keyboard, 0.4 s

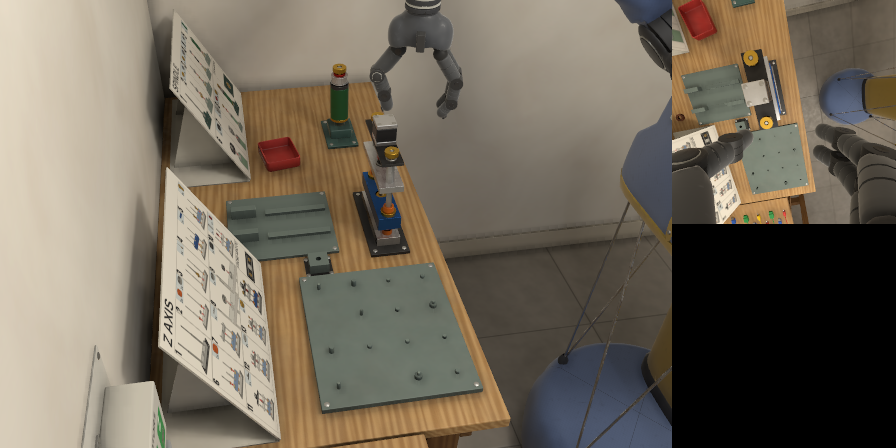R 146 648 1124, 0 100 -1, 100 0 -10, 79, tips 0 -52 176, 15 50 178, -15 50 178. Base. Camera 976, 0 64 77, 100 0 0

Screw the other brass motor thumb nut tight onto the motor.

esc
